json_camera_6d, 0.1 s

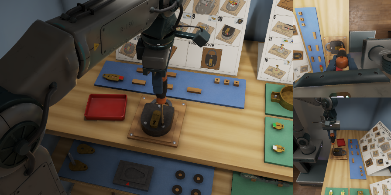R 30 -35 715, 5 66 75, -20 74 -64, 31. Camera 1584, -6 -66 -75
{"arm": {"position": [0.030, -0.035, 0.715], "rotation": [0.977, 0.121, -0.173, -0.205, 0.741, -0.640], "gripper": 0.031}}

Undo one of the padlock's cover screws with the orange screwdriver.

{"arm": {"position": [0.031, -0.037, 0.717], "rotation": [0.725, 0.488, -0.487, -0.687, 0.569, -0.452], "gripper": 0.000}}
